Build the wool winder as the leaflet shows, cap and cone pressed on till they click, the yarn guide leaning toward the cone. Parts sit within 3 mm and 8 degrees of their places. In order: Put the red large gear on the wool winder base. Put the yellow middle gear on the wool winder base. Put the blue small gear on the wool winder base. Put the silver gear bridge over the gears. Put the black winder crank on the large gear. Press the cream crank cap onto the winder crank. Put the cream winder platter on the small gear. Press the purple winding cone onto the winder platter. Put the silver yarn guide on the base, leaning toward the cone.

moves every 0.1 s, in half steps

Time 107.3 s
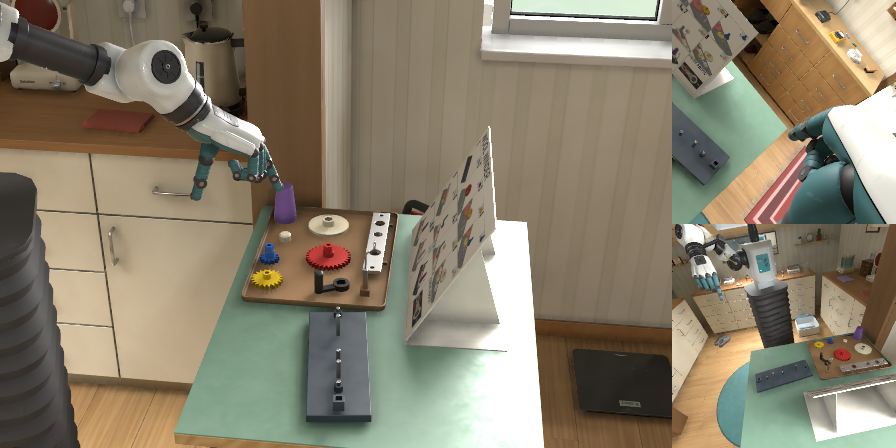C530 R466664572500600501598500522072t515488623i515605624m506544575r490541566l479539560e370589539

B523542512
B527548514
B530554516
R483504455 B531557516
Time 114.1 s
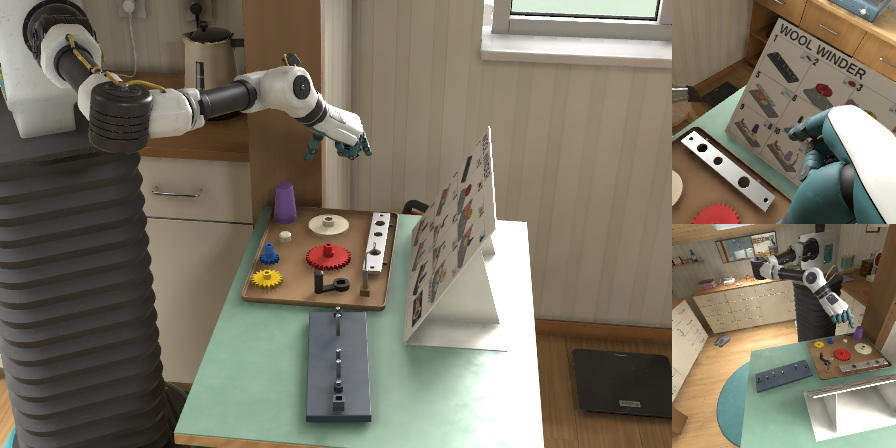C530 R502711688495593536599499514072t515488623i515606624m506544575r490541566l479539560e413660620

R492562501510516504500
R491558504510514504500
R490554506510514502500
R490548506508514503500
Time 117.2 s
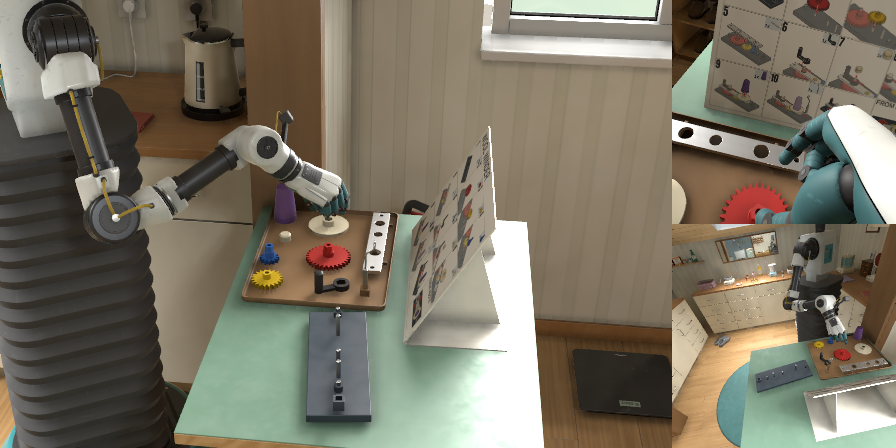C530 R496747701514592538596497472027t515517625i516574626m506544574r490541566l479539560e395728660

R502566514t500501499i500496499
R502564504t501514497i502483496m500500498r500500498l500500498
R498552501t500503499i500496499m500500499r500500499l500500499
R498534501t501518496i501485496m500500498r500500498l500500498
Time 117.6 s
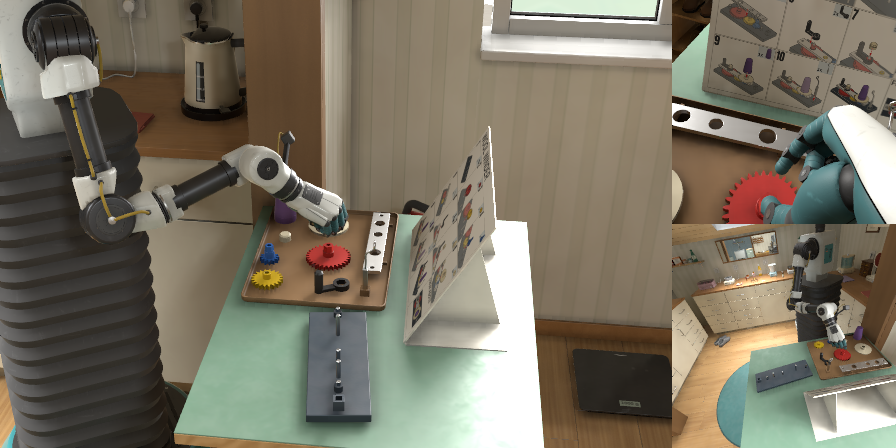C530 R497759702514592537596497471013t516526623i516564624m506544573r490541565l479539559e391732667

R496522502t499496501i498509502m500500501r500500501l500500501
R499508503
hold
Rt500496501
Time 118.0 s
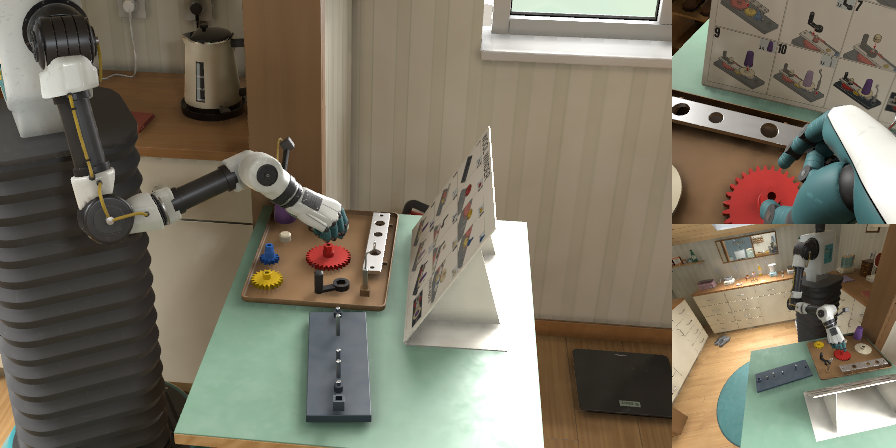C530 R497761702515592537596497471020t515523624i515571625m506544574r490540566l479539560e390732668

hold
hold
R498506501
R498516501
R496530502
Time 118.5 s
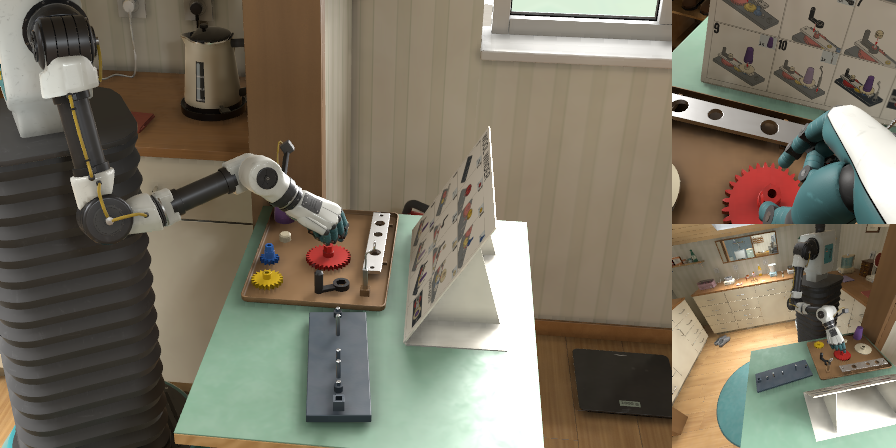C530 R497764702515592537596497471021t515522624i515571625m506544574r490541566l479539560e389732668

R499534503t500506500i500495500
R499530503
R499518503t500506500i500495500
R498508501t500505500i500495500
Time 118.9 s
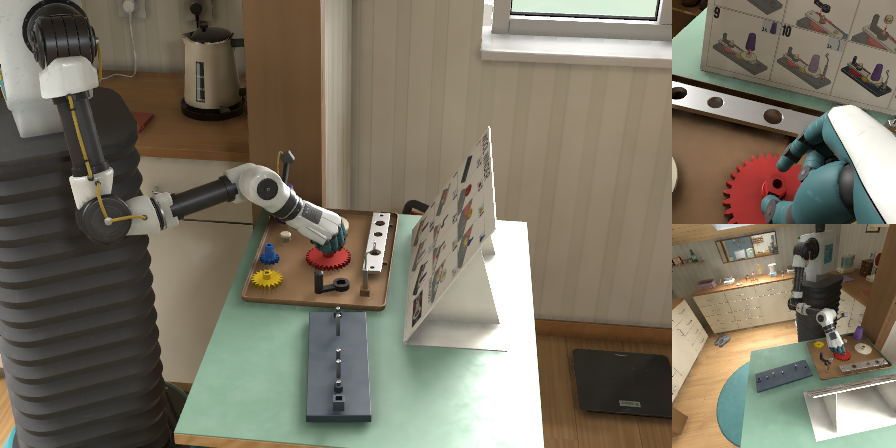C530 R497769702514592537596497471012t515528624i515567625m506544574r490541566l479539560e388733670

R498502501t500504500i500495500
Rt500504500i500495500
Rt500499500i501495500
Ri501495500
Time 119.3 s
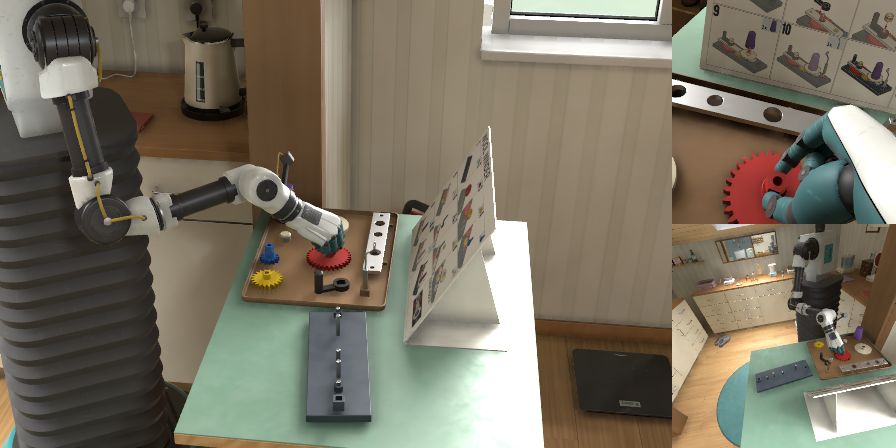C530 R496769702515592537596497471008t515530625i516561626m506544574r490541566l479539560e388733670

Rt500502499i500498499
Rt501509498i501493498m500500499r500500499l500500499
Rt501516496i502488495m500500497r500500497l501500497
Rt502518495i503484494
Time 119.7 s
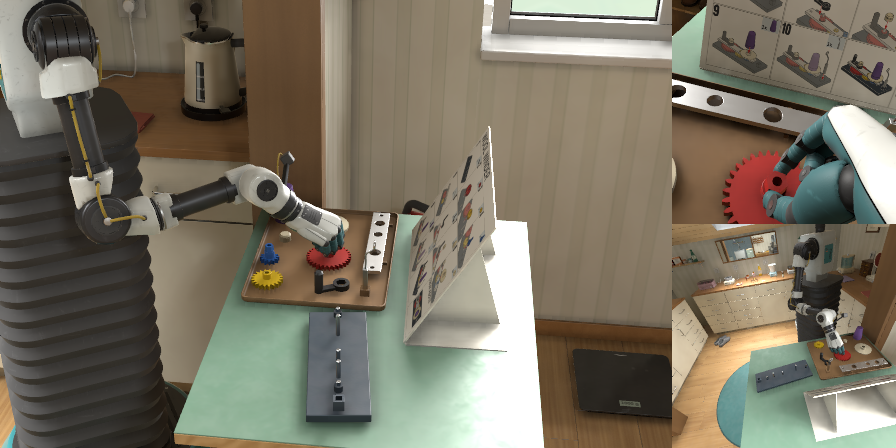C530 R496770702514592537596497471005t515532624i516560625m506544572r490540564l479539558e388733670

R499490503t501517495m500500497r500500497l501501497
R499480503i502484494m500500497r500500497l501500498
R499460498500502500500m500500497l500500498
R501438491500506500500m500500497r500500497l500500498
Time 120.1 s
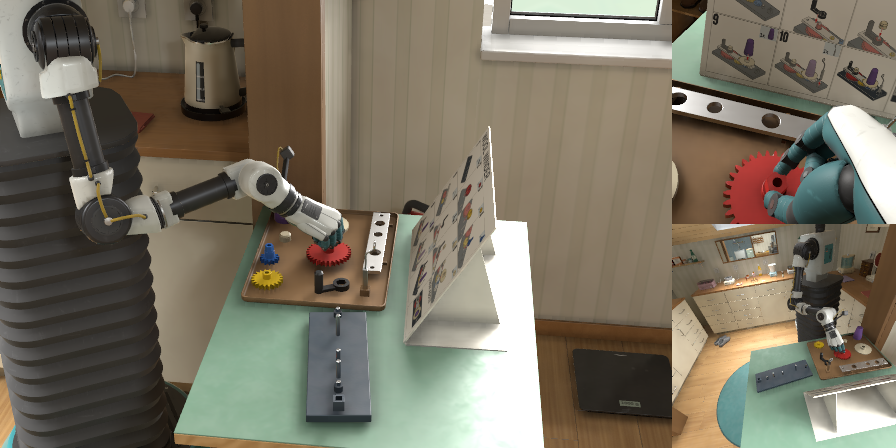C530 R497765701515592537595497470005t514532624i516559625m506544569r490540561l479539555e388733669

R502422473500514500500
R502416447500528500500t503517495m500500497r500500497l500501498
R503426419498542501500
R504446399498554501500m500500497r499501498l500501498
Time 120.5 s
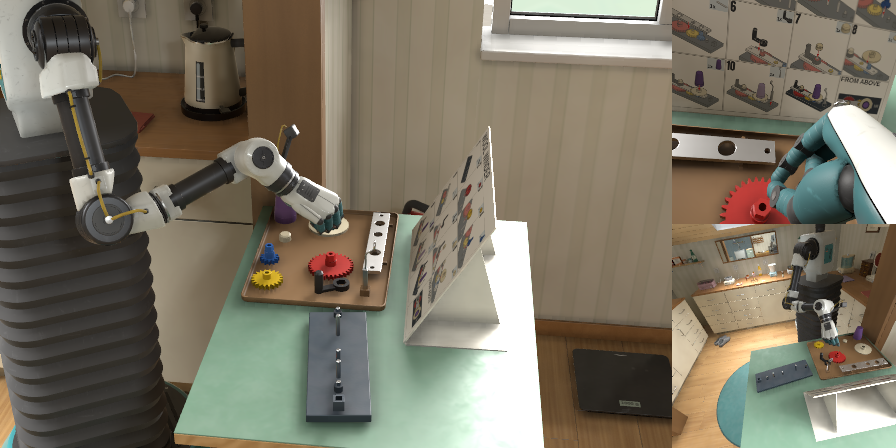C530 R497750689522592533587497450000t516540622i517551622m506544565r491540558l479540553e391728659

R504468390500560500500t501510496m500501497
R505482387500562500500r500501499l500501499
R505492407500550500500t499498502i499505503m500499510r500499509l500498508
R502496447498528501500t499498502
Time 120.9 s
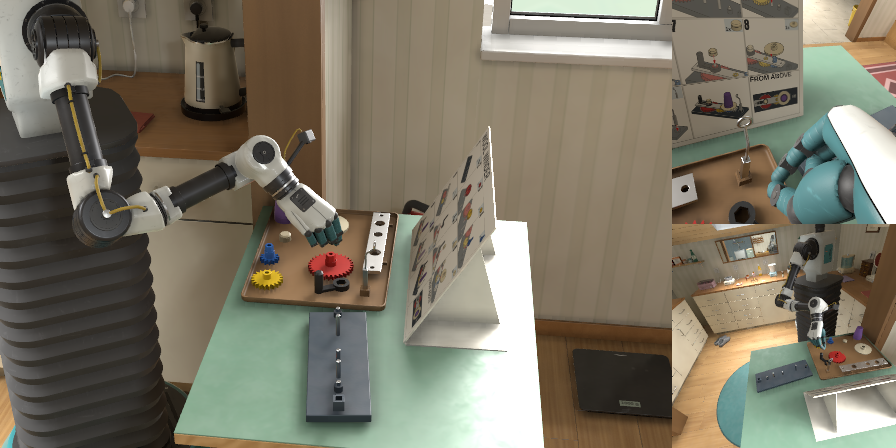C530 R499747668533592523563497422000t515540623i517554624m506543569r490540562l478539556e394721647

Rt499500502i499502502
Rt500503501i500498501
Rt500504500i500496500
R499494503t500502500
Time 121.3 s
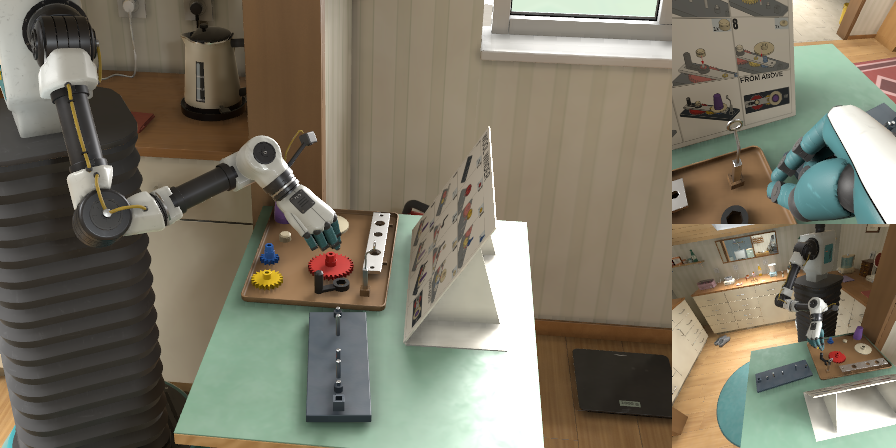C530 R499747668533592522562497421000t515541625i516554626m506543574r490540566l478539560e394720646

R500486500t501509497i501492497m500500499r500500499l501500499
R500476506500498500500t501506498i501495498m500500497r500500497l501500497
R498464522500488500500
R498460546500474500500t501504499i501497499
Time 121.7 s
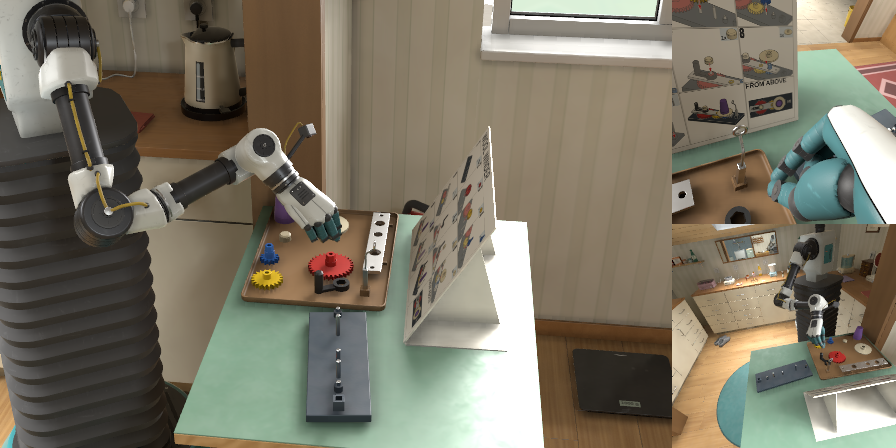C530 R499742670532592524566497425000t515542624i517553625m506543571r490540563l479539557e395719645

R496470575500458500500t501497500i500503500l500500501
R498494596500446500500t500486500i499512500m500500502r500500502
R497528598500446500500t500482500i498516500m500500503l500500502
R499558581500454500500t500485500r500500502
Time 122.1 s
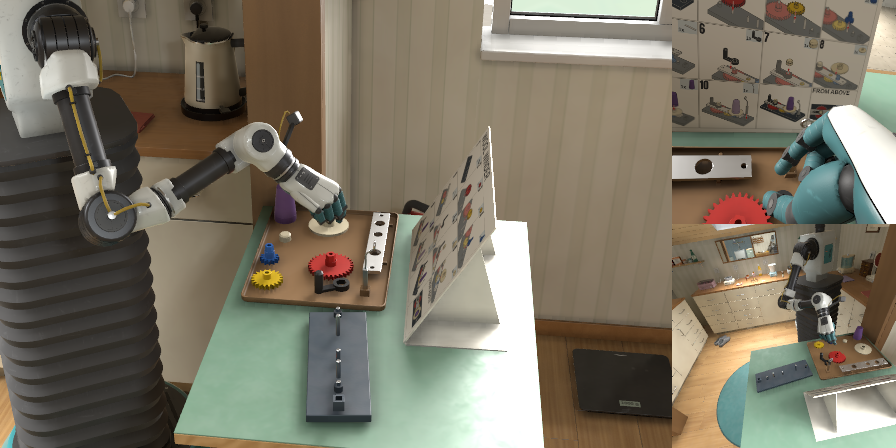C530 R498744687522592532587497451012t515528624i515566626m506543573r490540565l479539559e395723651

R498576553500470500500l500500501
R499576529501484497500t500497500i500503500
R498568512
R498554505500498500500
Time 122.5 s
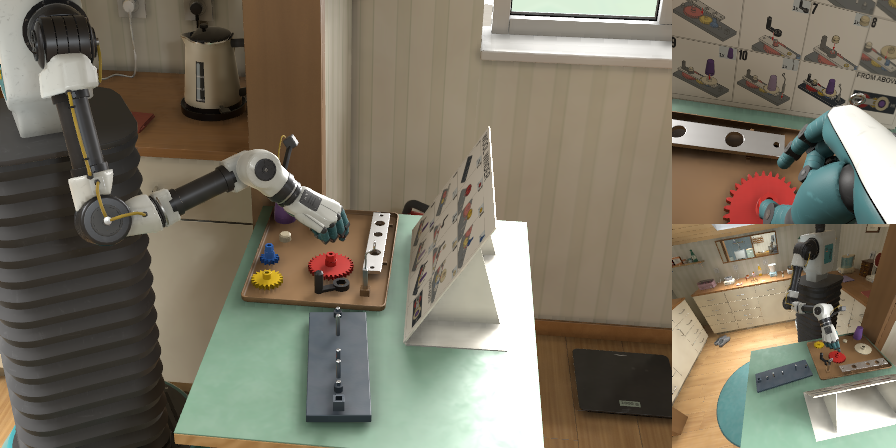C530 R498758693519592535592496460019t515523624i515571626m506543574r490540566l478539559e390729660

R499534503
R499520503
hold
hold
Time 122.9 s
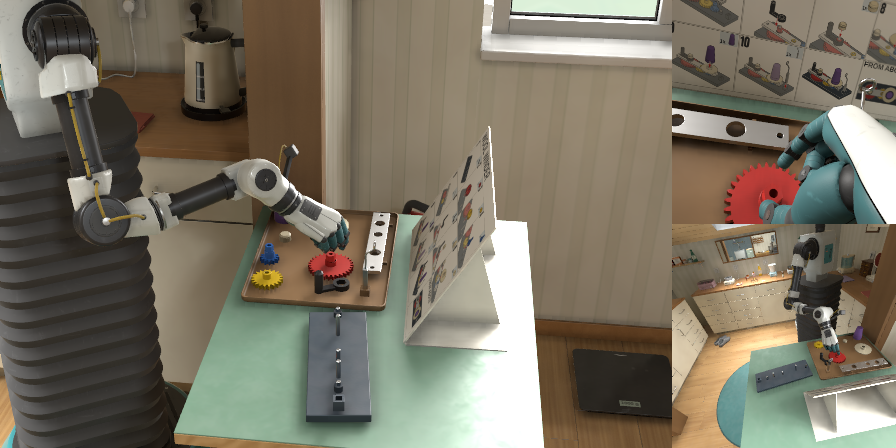C530 R498762693518592535592497460019t515523624i515571626m506543574r490540566l478539559e389730662

hold
hold
R500504500
R500514500
R500524500
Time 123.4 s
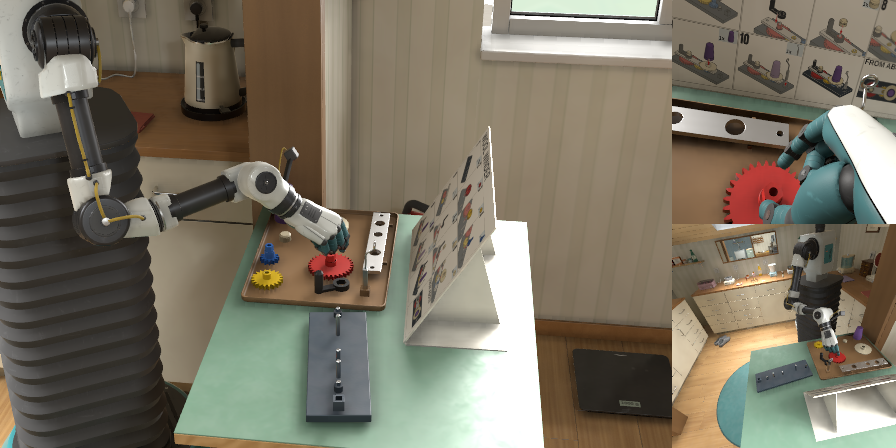C530 R498764693518592535592497460019t515523624i515571626m506543574r490540566l478539559e389730663

R500528500t500506500i500495500
R500524500
R498516501t500506500i500494500
R499506503t500505500i500494500
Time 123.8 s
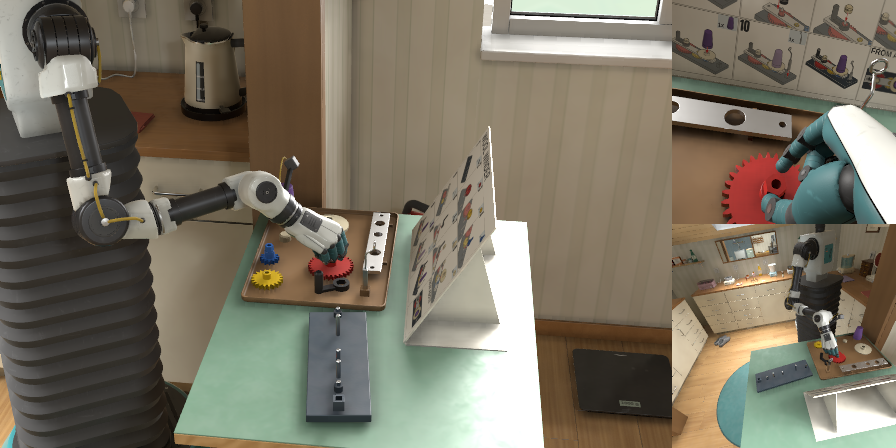C530 R498769692518592535592497460011t515529625i515565626m506543574r490540566l478539559e388731664

R499502503t500504500i500494500
Rt499499500i500494500
Rt500498500i501494500
Rt500506498i501495498
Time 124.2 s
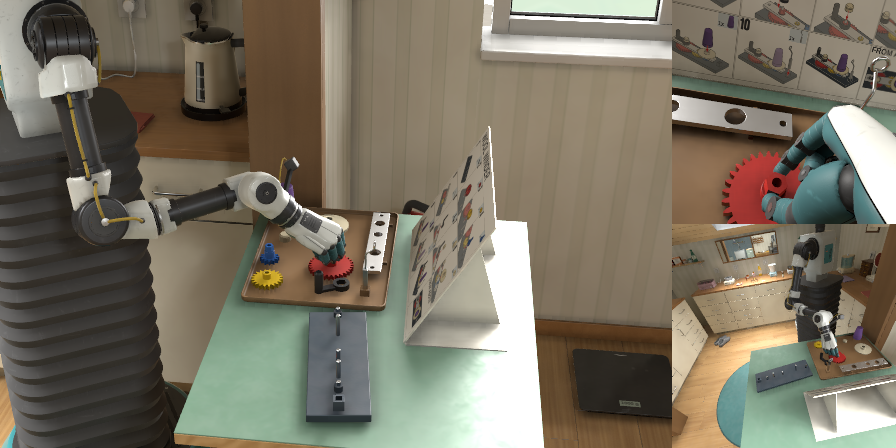C530 R498769692518592535592497460008t515529625i516560626m506543574r490540566l478539559e388731664

Rt501515496i502488495m500500498r500501498l501501498
Rt502522493i503481492m500500497r500500497
Rt502522493i503480492m500500497r500500497l501500497
Rm500500497r500500497l500500498
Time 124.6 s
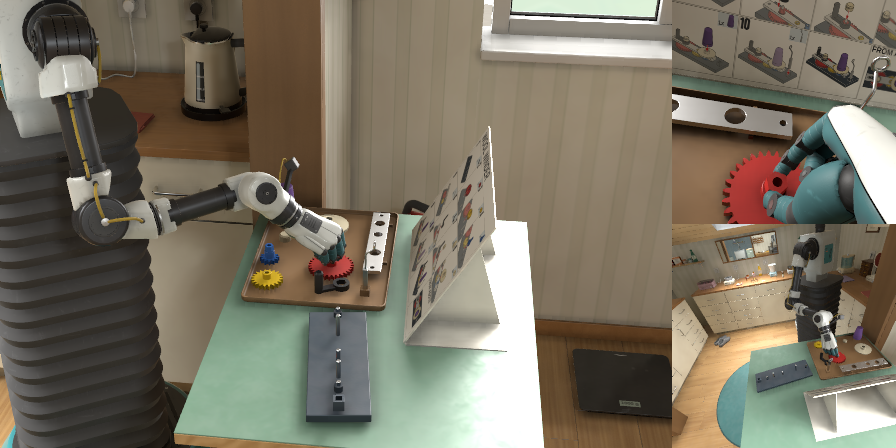C530 R498769693518592535592497460005t515532624i516559625m506544571r490540563l479539557e388731664

R499492503m500500497r500500497l500500498
R499482503m500500497r500500497l500500498
R499464498m500500497r500500497l501501498
R500444494500502500500
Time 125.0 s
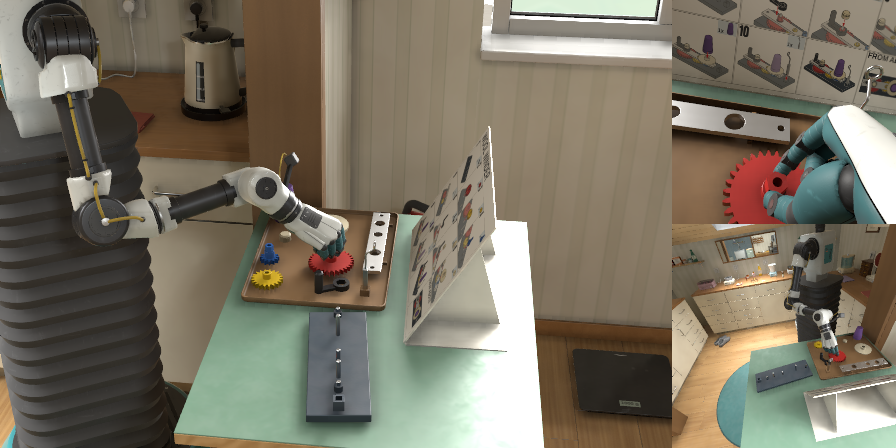C530 R498765692519592535592497460005t515532624i516559625m507544567r490540559l479540554e388731663

R500426478500512500500m500500497r500501497l500501498
R500418457500524500500
R500424431500538500500m500500497l500500498
R500442411500548500500
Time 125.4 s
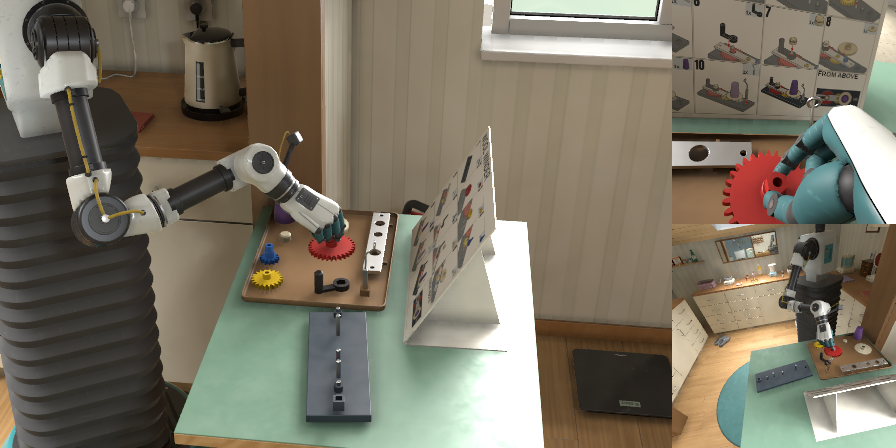C530 R498751682525592531583497444005t515532624i516559625m507544564r490541557l479541552e391725653

R502462400500556500500m500501498r500501499l500501499
R502478395500558500500
R502488395498558501500
R503494397498558501500r499502499
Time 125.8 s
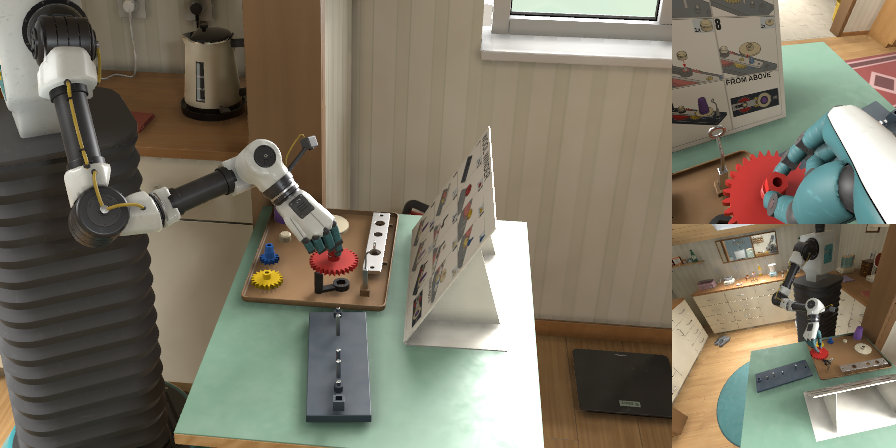C530 R499747660535592519555497417005t515532624i516559625m507545563r490542556l478542551e394717642

R503498397498558501500
R503498397500556500500
R503502402500554500500
R503504414498548501500
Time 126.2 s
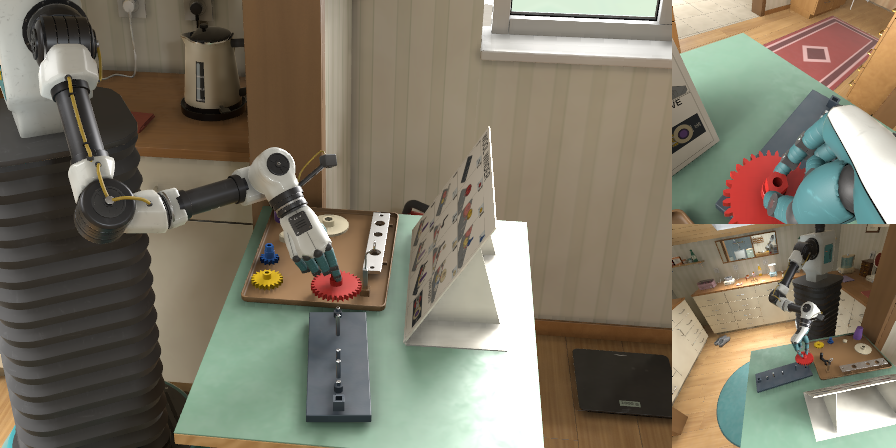C530 R500748640539592506520497402005t515532624i516559625m507545563r490543556l478542551e398711637

R503508429498542501500
R503510445498532501500
R501514465500522500500
R498516484
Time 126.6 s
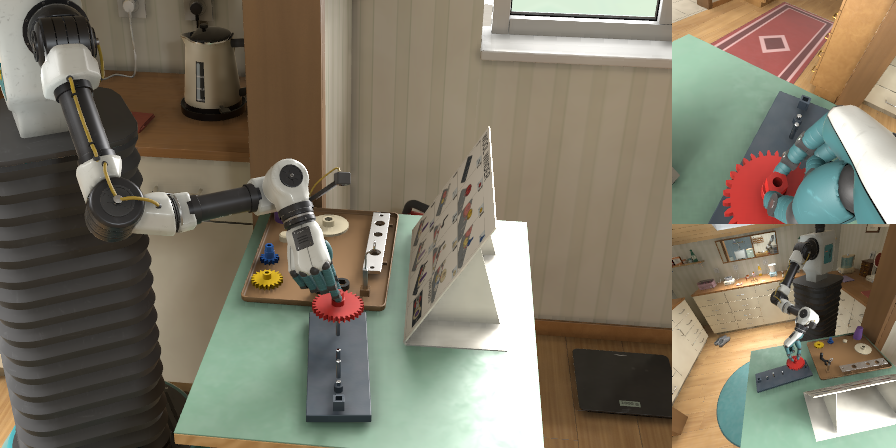C530 R501751629539592498500497400005t515532624i516559625m507545563r490543556l478542551e402711639

R498512496
hold
R499498503
hold
hold
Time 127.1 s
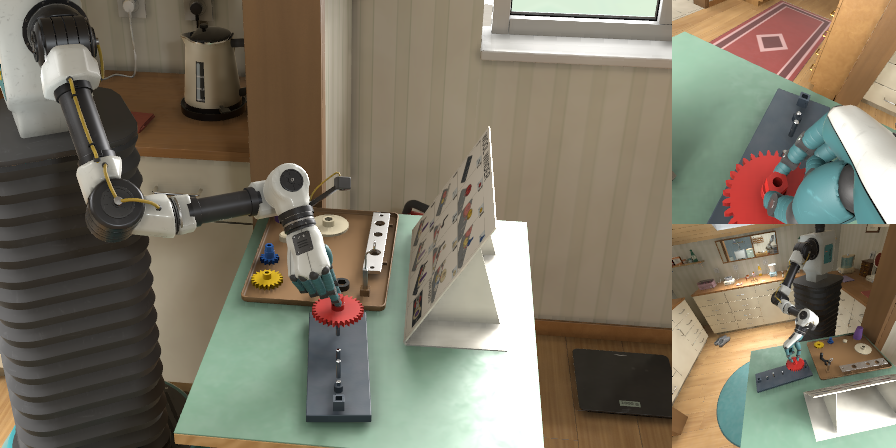C530 R500752629539592497500497400005t515532624i516559625m507545563r490543556l478542551e402712640

hold
R499498503500502500500
R500500504500504500500
R500502504500504500500
R502502504500504500500
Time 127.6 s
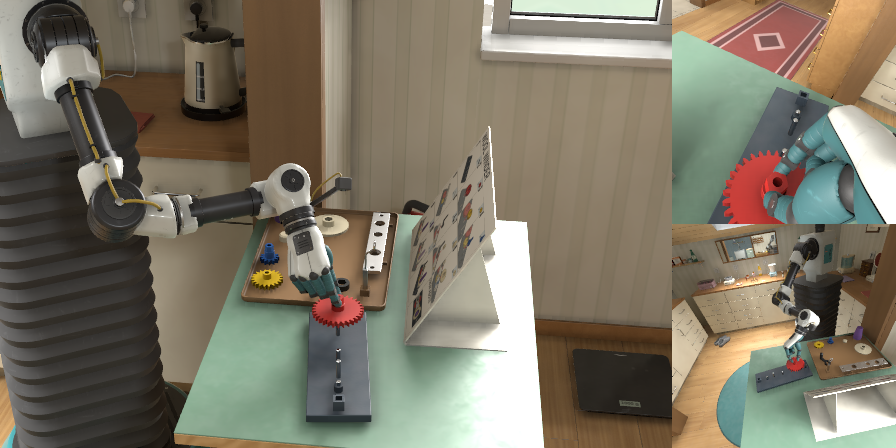C530 R501753629539592497498497400005t515532624i516559625m507545563r490543556l478542551e402713642

R501504502
R499508503
R498510501
R498510501
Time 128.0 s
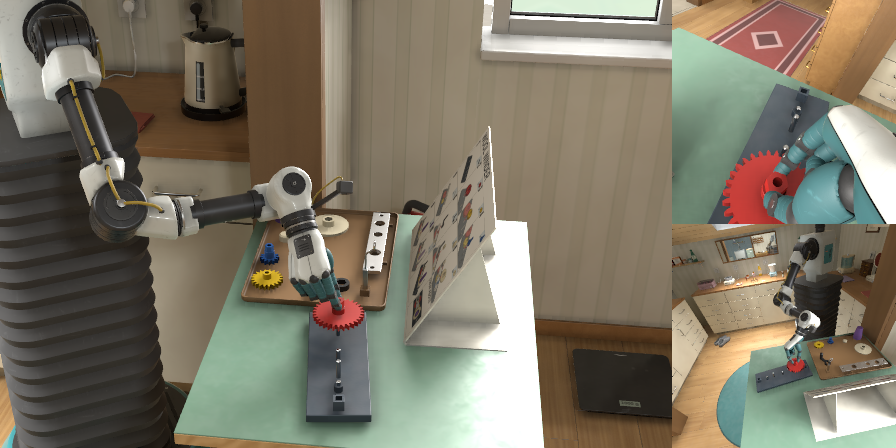C530 R501755629539592497497497400005t515532624i516559625m507545563r490543556l478542551e402715643

R499508503t504521492
R499508503
R499508503
R499508503
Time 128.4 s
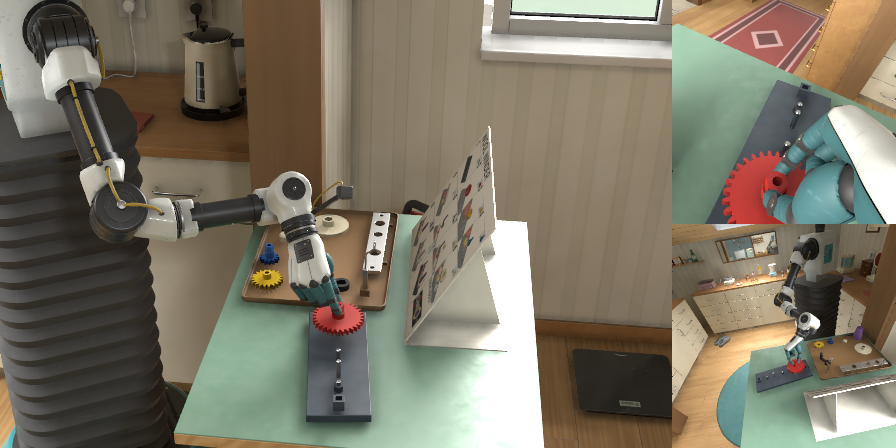C530 R501758629539592497497497400005t516532624i516559625m507545563r490543556l478542551e402716645

R499510503
R498510501
R498510501
R499508503
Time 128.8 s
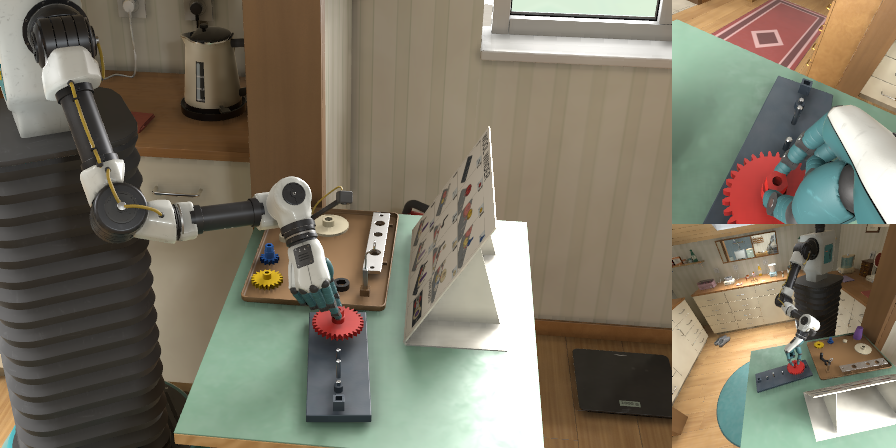C530 R501760629539592496497497400005t516532624i516559625m507545563r490543556l478542551e402717646

R501508502
R501508502t502521493
R501508502
R499510503
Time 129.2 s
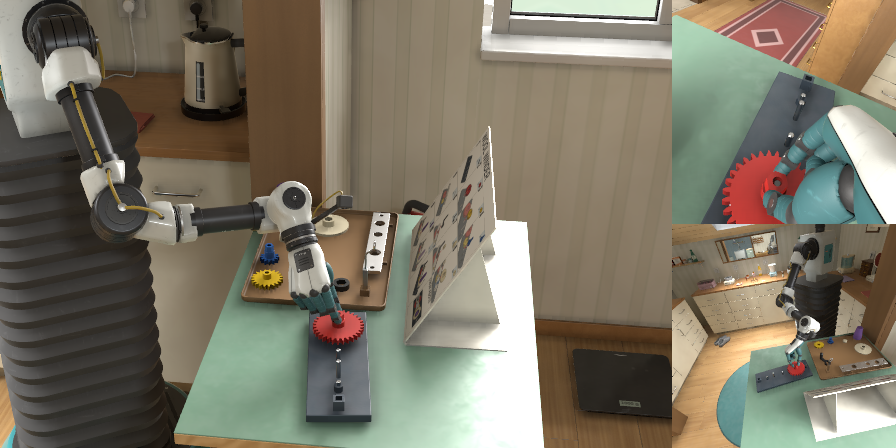C530 R501762629539592496497497400005t515532624i516559625m507545563r490543556l478542551e402718647

R499510503
R498510501
R500508500
R499506503
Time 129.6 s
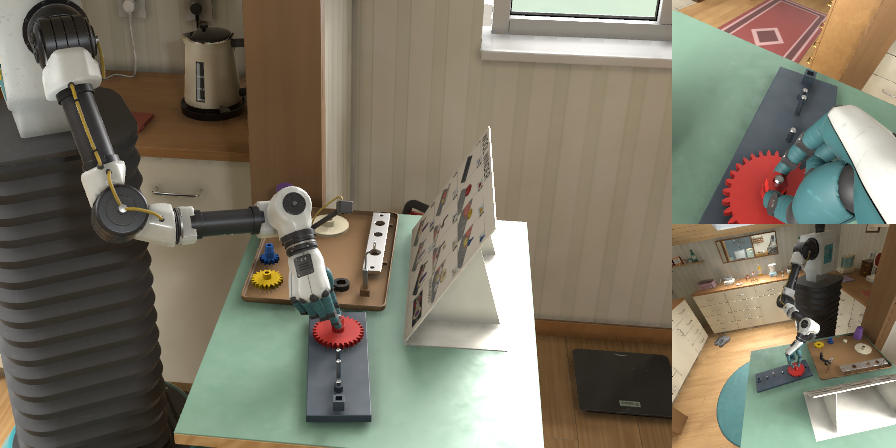C530 R501765629539592496497497400005t515532624i516559625m507545563r490543556l478542551e401719648

R499504503
hold
hold
R500498500t502516495i503485495
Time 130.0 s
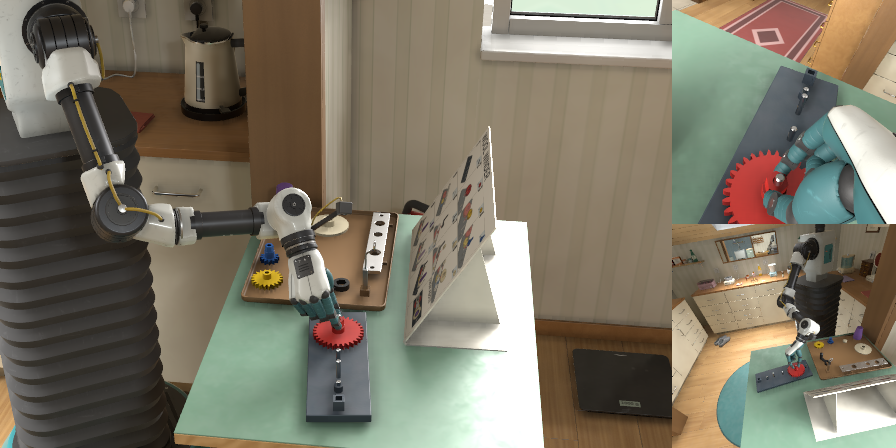C530 R501766629540592496497497400005t515532624i516559625m507545563r490543556l478542551e401719649

R500494500t501505499i501495499
Rt500499500i500501500
Rt500497500i499503500
Rt500496500i499505500
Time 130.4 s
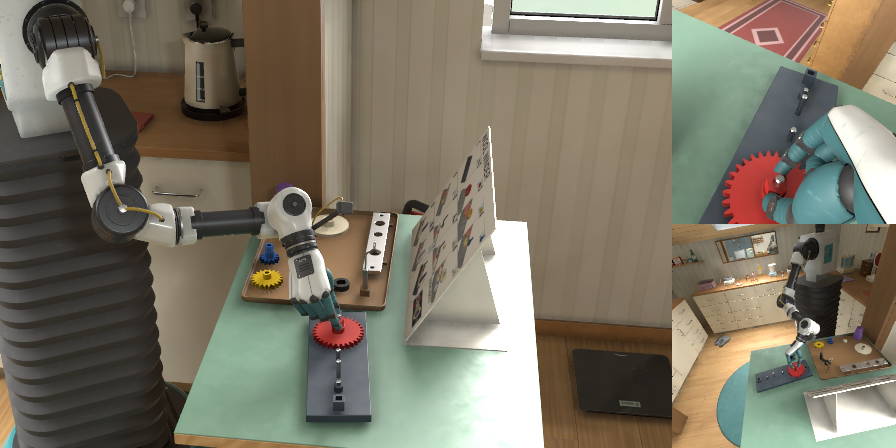C530 R501765629539592497497497400009t515529625i515562626m507545563r490543556l478542551e402719649

Rt500491500i499511500m500498503r500498504l501498502
R499496503t501493500i500508500m500497505l501497503
Rt500496500m500500506r500498507l500498505
R499492503m500500506r500500504l500499504
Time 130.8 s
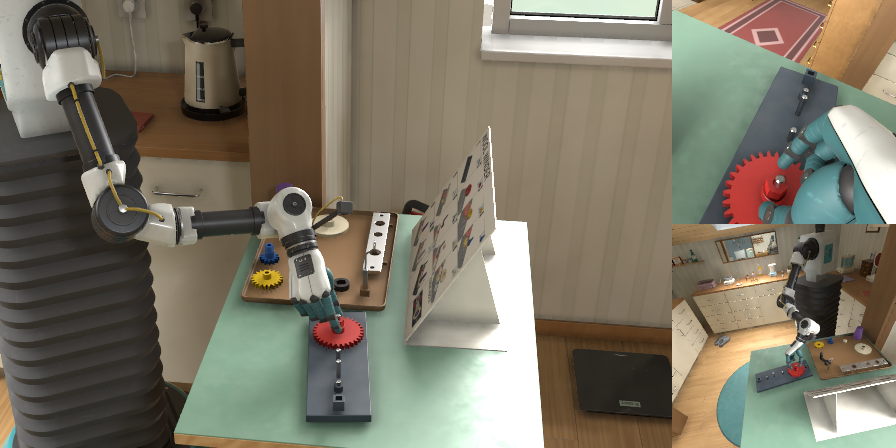C530 R501765629539592496497497400020t515522625i515570626m507543569r490541561l478539555e402719649

R499482503t500501500m499501506r500500502
R496468506500498500500r500500502l501500502
R489452515500496500500r500500502
R473448535500490500500m500500501r500500502l501500502
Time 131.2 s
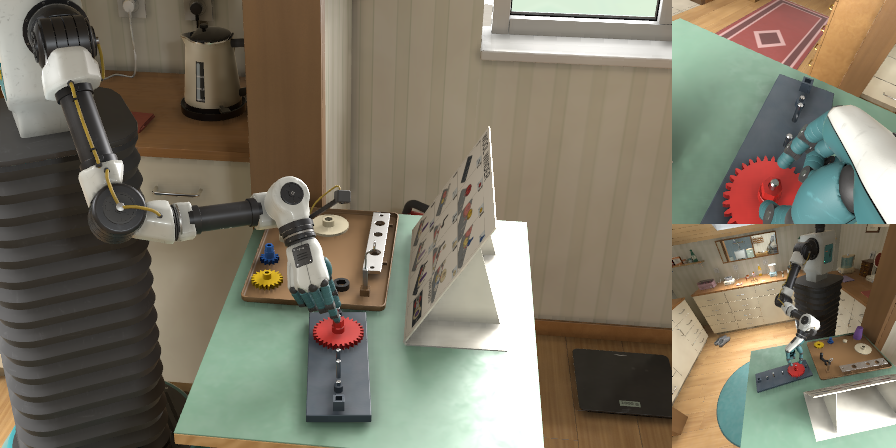C530 R500759631540592497499497400019t515523625i515571626m506543573r490541564l479539558e401717646

R455460564501480502500r500500502l500500502
R436478587499472503500
R430490598499470503500r500499501
R429496601498470501500
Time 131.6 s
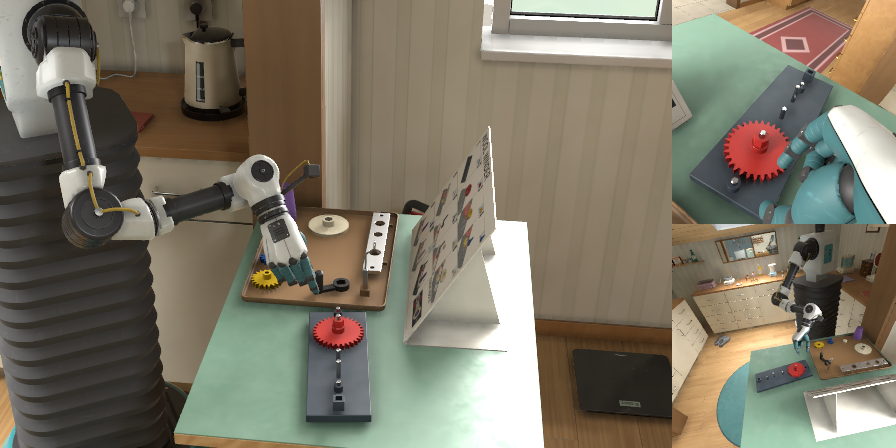C530 R487755648539592504517497402019t515523625i515571626m506543574r490540566l478539560e391717642

R431500600501470502500
R431502600501468502500
R432504602500468500500
R434510597498470501500
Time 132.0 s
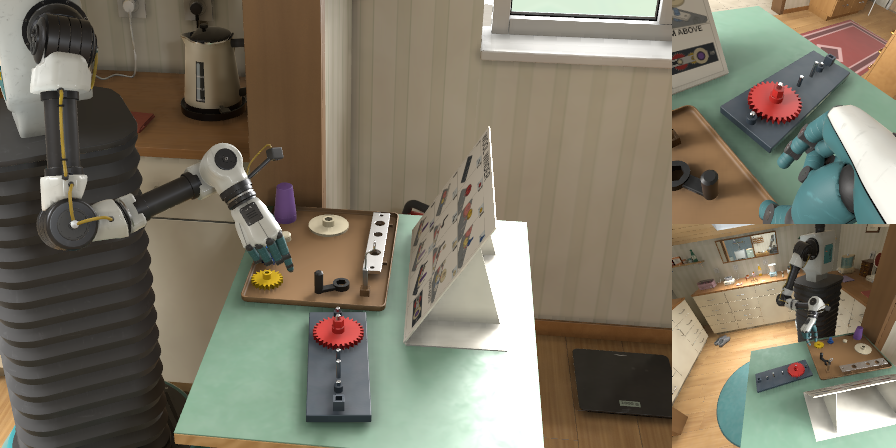C530 R474755667537592511537496407019t515523625i515571626m506543574r490540566l478539560e376726652

R441518587498474501500
R453528569499478503500
R470538547500486500500
R485540526500492500500
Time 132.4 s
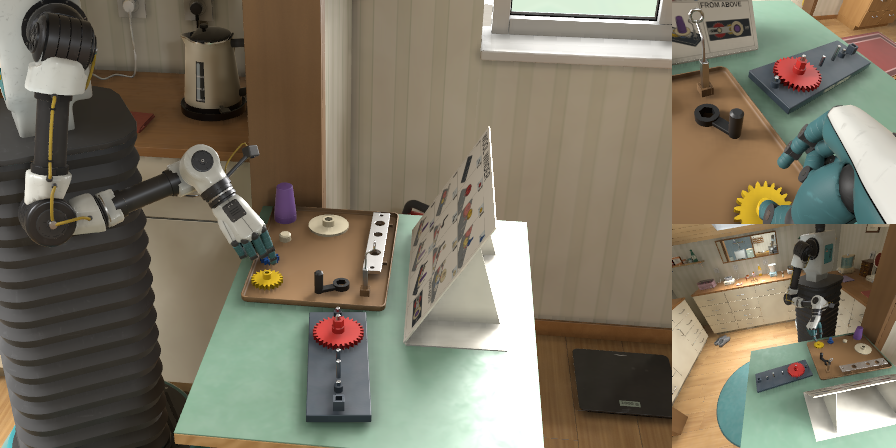C530 R465762679534593515549496413019t515523625i515571626m506543574r490540566l478539560e362733668

R494532511
R499518503
R501506502
hold
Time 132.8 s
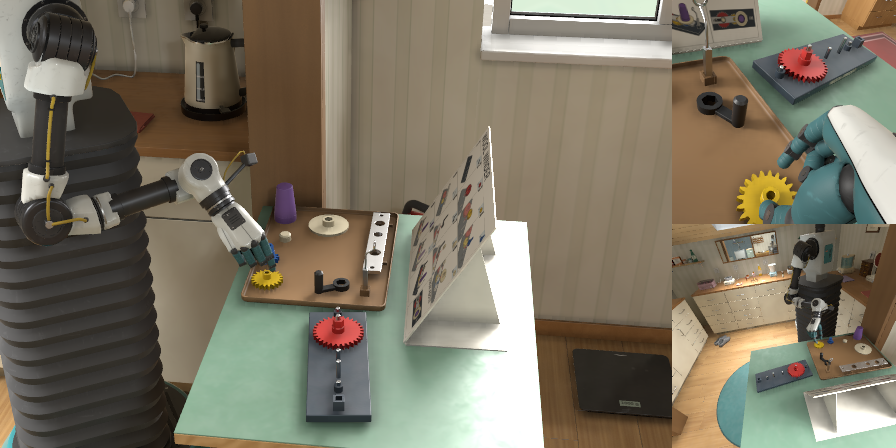C530 R465765680534593515550496413019t515523625i515571626m506543574r490540566l478539560e360733670

hold
hold
R501506502
R501514502502500499500
R499524503
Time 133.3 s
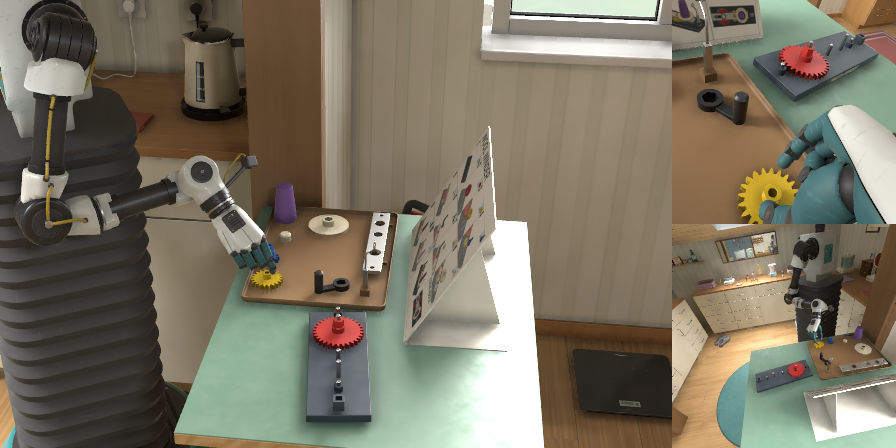C530 R465767680534593516550496413019t515523625i515571626m506543574r490540566l478539560e359733670

R499528503t500506500i500494500
R501524502
R501516502t500505500i500494500
R502506504t500505500i500494500
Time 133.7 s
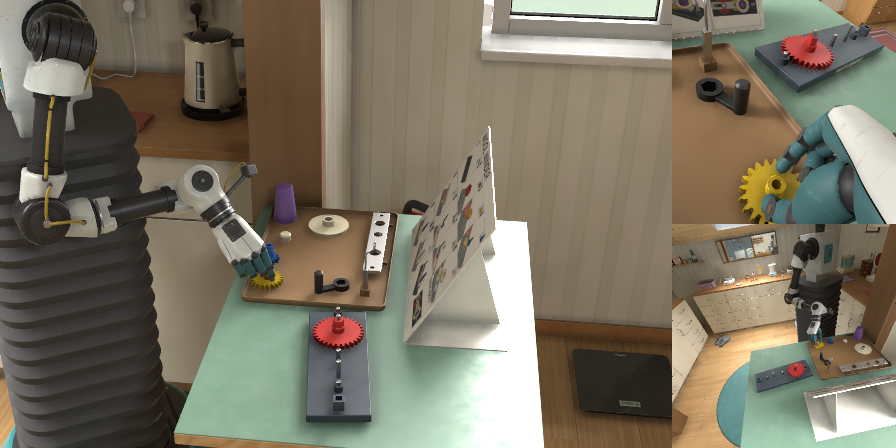C530 R465772680535592516550497413010t515529625i516565626m506543574r490540566l478539560e359733671

Rt500504500i500494500
Rt499505500i500493500
Rt500505500i501493500
Rt500504498i501495498
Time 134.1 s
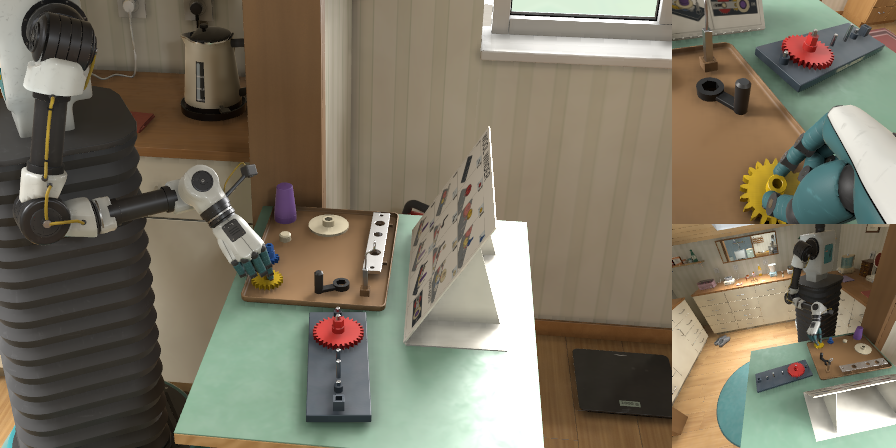C530 R465772680535592516550497413005t515531625i516560627m506543574r490540566l478539560e359733671

Rt501510497i502490496m500500498r500501498l500501498
R501500502t501516494i502484493m500500497r500500497l501500497
Rt500512496i501489496m500500497r500500497l501501497
Rt500507498i501494498m500500497r500500497l501501497
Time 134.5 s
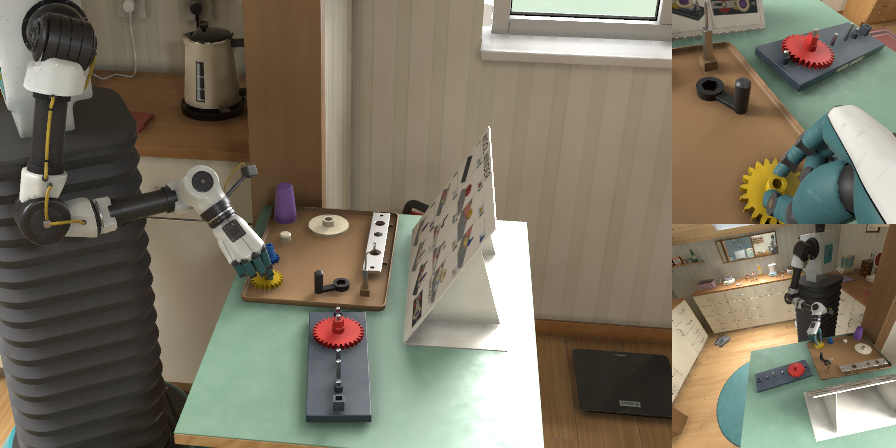C530 R465772680535592516550497413004t516532624i516559625m506544571r490540563l479540557e359733671

Rm500500497r500500497
R501496502i501493498m500500497r500500497l500500498
R501488502m500500497r500500497l500500498
R501476502
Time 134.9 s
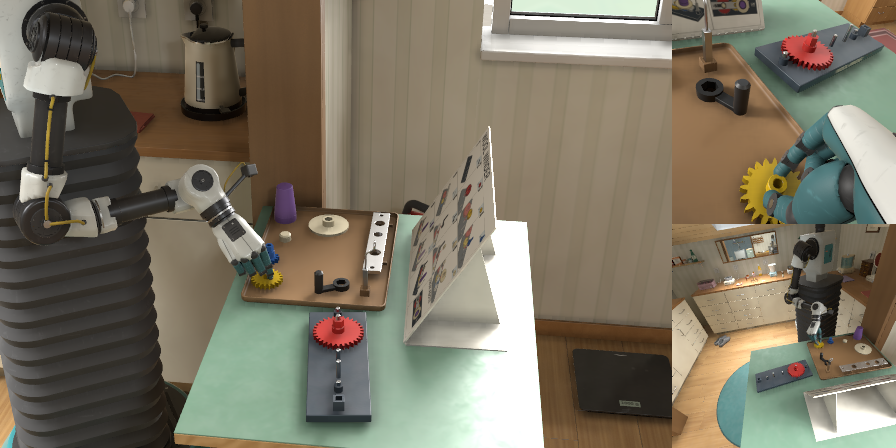C530 R465771680534593516550497413005t515532624i516559626m506544567r490540559l479540554e359733671

R503454497500502500500m500500497r500501498l500501498
R508436488500506500500
R520426466500514500500
R534430441501524502500m500501499r500502499
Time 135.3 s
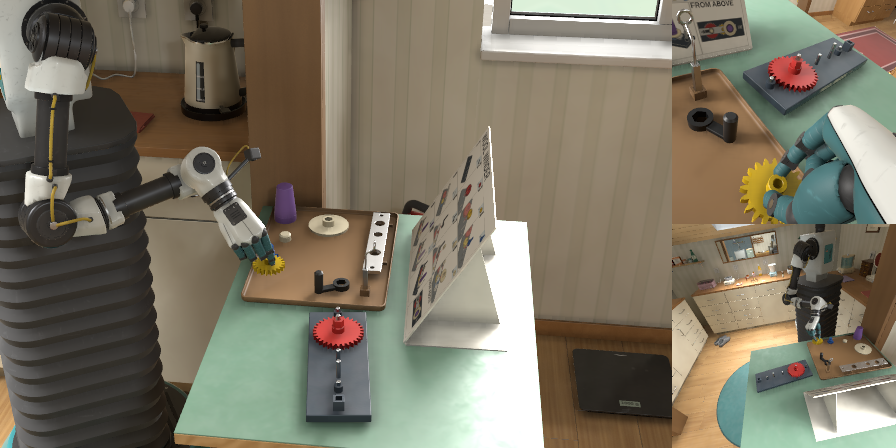C530 R467759675536592514544497410005t515532624i516559626m506544565r490541558l478541552e363732666

R544444419501534502500
R551462410498540501500t501509498i502491497
R553478402498542501500t501507498i501493497m500500499
R553486402498542501500t501509498i501491497
